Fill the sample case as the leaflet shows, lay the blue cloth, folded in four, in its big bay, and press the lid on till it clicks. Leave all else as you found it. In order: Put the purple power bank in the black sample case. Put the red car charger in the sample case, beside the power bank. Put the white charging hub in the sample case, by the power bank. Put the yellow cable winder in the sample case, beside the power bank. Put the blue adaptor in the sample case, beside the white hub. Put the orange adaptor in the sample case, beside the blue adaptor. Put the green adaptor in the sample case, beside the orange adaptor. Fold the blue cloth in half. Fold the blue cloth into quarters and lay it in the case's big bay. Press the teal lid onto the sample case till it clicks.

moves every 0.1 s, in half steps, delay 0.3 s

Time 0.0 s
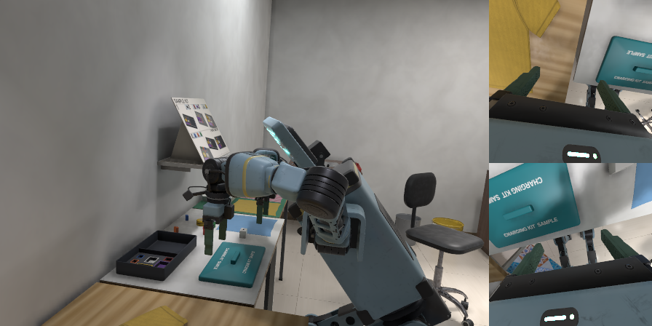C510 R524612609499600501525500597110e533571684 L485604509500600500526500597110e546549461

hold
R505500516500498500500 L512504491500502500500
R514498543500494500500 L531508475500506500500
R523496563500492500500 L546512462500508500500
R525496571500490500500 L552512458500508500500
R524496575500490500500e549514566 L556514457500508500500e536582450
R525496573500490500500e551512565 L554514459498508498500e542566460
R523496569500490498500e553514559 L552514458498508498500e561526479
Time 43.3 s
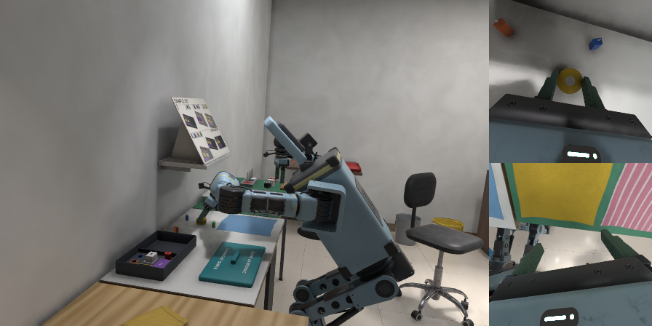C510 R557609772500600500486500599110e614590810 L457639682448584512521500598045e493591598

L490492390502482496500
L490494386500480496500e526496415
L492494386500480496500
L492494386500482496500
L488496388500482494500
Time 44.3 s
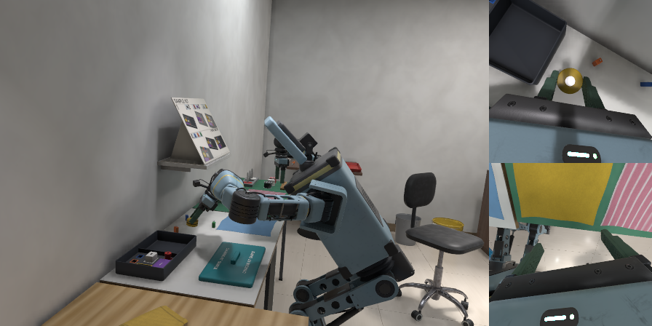C510 R557609772500600500486500599110e614590810 L451628629443582496491498600045e509588556

L461498396500480496500e530498466
L459500396502482496500
L457500396502482496500
L457500398500480496500
L455502400500480496500
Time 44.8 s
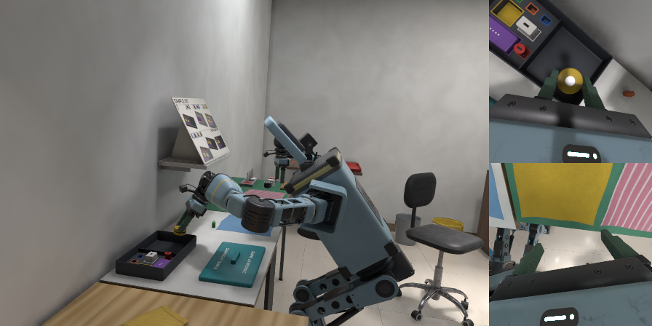C510 R557609772500600500486500599110e614590810 L442627599448585487474498597045e518590545

L453504400500482496500
L451504400500482498500e498496502
L451504402500482498500e489492511
L455500412500482498500
L464502432500486498500
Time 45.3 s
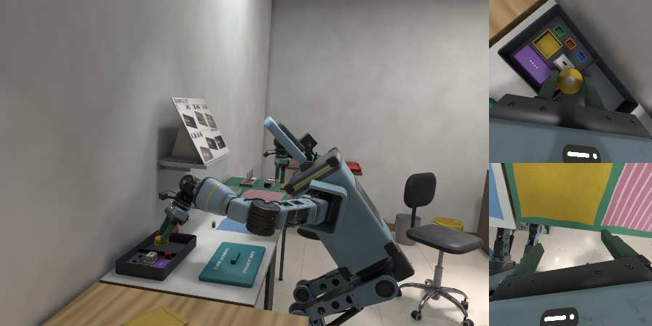C510 R557609772500600500486500599110e614590810 L429628572455587480457499590045e520591544

L478500459500492498500
L491500482
hold
hold
L500520502502500498500
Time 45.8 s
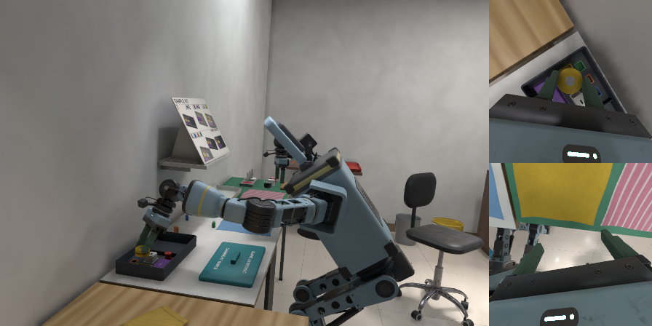C510 R557609772500600500486500599110e613590810 L420629553460588475447500585045e516590547

L500540502506500494500
L500548504506500492500
L500542502504500492500
L500530502
L500518500502500500500
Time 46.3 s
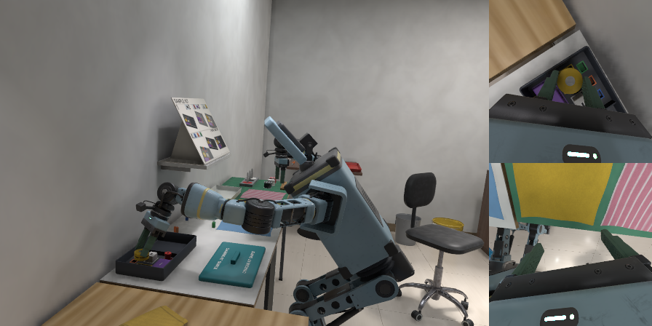C510 R557609772500600500486500599110e613590810 L420634553462590477447500584045e515593548

L496510496
L492506494498500502500
L494506496496500504500
L498506500494500508500
L504506502496500508500
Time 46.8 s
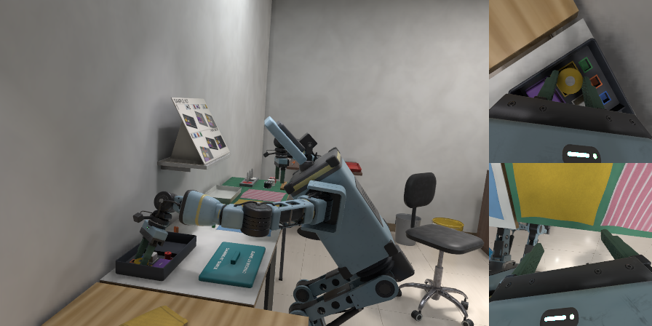C510 R557609772500600500486500599110e613590810 L420641553464591478446499584045e514594549

L506508504498500506500
L502508502498500502500
L500506500
hold
hold
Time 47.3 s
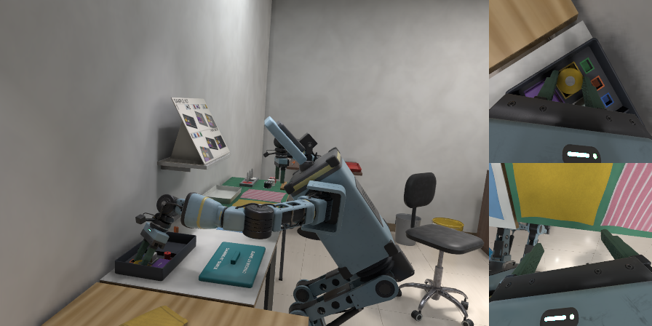C510 R557609772500600500486500599110e613590810 L420643553459588475447499585045e517596546

L500502500500500500510
L500502500500500500508
hold
hold
hold
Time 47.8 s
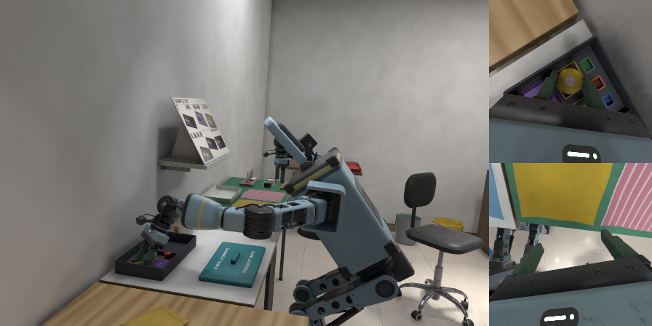C510 R557609772500600500486500599110e613590810 L420643553459588474447500584054e516596547

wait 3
L500494500
L502472500e500484500
L504450506
L516442529500502502500
L531450556498504502492
L540466578498506502500
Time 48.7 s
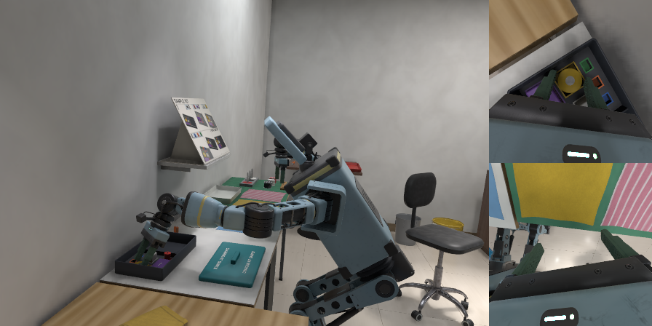C510 R557609772500600500486500599110e614590810 L421636554459588475447500585053e517593546

L545482590500508502500
L547494594498508502500e506492496
L549498592498508502500
L549502594500508502500
L547506596500508502500
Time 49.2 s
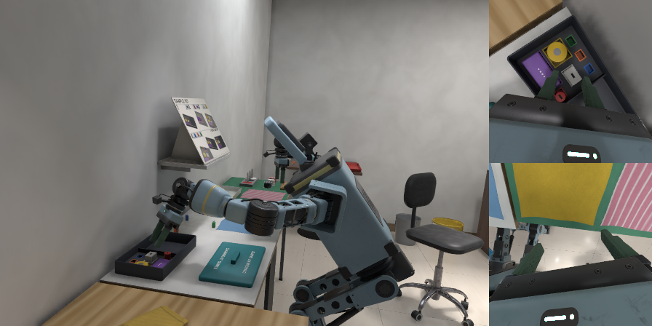C510 R557609772500600500486500599110e614590810 L431629574456586476452499588045e519591545

L547506596498508502500
L547506596498506502500e473492529
L545506596500506502500e470490536
L543506594500508502500e468494540
L537506596498508502500e464494546
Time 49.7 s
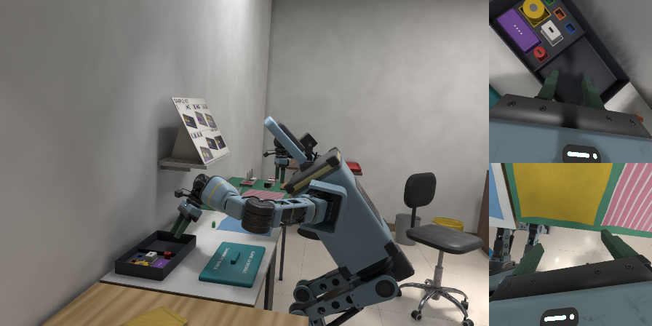C510 R557609772500600500486500599110e614590810 L444630600452585478458499591045e514590549

L531506599498508504500e459496558
L525506603498508502500e457496566
L519508605500508502500e458496576
L511506606500508502500e460494584
L505508606498508502500e464496586
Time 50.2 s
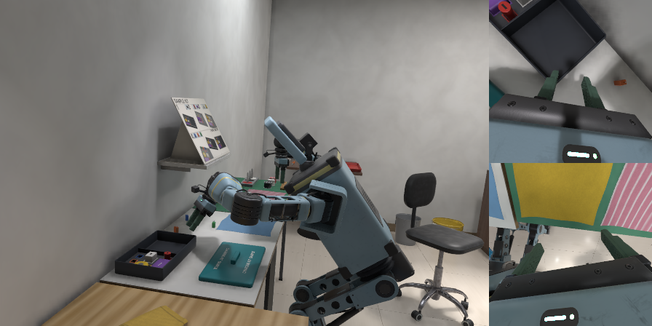C510 R557609772500600500486500599110e613590810 L454632630448583481465499594045e504589563

L497510604498508504500
L491510607500508504500
L483508605500508502500
L477506605498508502500e487500597
L473508604498508504500e493498598
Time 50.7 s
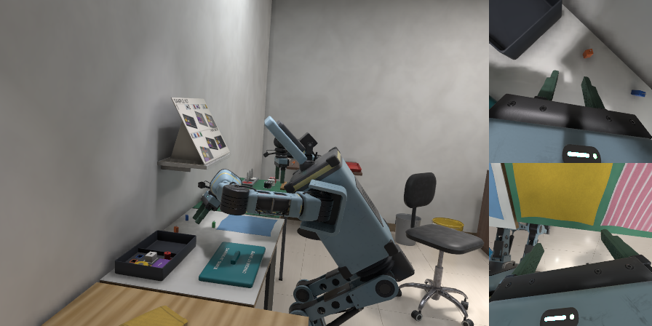C510 R557609772500600500486500599110e614590810 L455635655445582484471499596045e495589588

L471508602500508504500e499502598
L469508600500508504500e507506592
L469508596500508504500e511508594
L474508581500508504500e514506577
L481504557500506502500e513504555
